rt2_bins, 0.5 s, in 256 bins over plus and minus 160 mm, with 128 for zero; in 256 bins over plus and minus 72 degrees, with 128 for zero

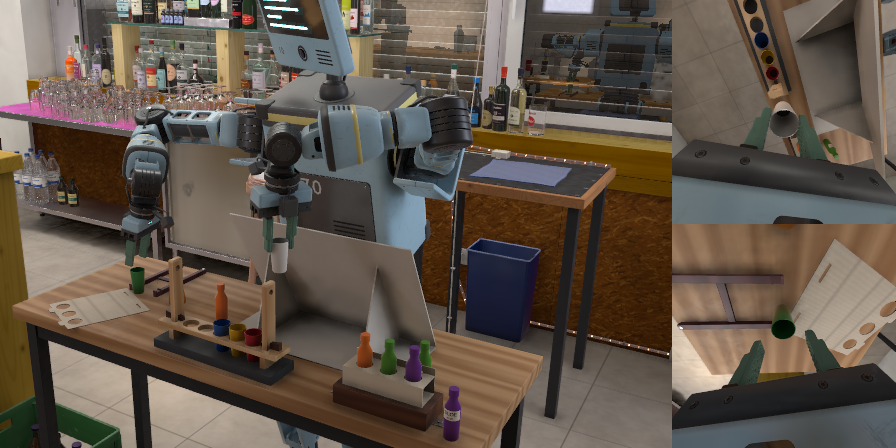R 302 -447 100, 5 -21 -98, 97 23 0, 58. L 472 120 294, -8 -11 -99, -85 53 0, 36. Base. Camera 1643 918 791, -83 -47 -31, -50 87 1

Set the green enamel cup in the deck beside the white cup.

0 128 127 127 128 128 128 121 124 40 81 128 128 129 255 128 128 128
